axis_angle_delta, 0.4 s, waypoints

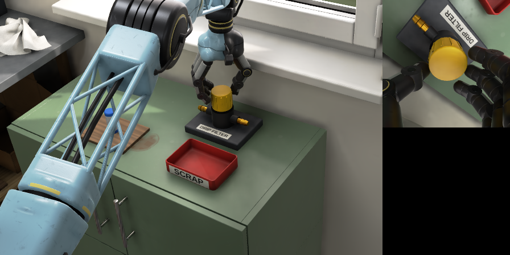R 931 263 920, -4 5 -100, -68 73 7, 52, tips 0 -37 176, 30 40 178, 0 39 178, -30 24 175. Camera -160 -536 1815, 61 51 -60, 58 -81 -9

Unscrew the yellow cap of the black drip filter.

position: 0.2 -0.8 0.1; rotation: 0.04 -0.14 -0.99 31.0; gripper: 5.8; thumb: 0.0 -0.5 0.0; index: 0.0 -0.1 0.0; middle: 0.0 0.2 0.0; ring: 0.0 1.4 0.3
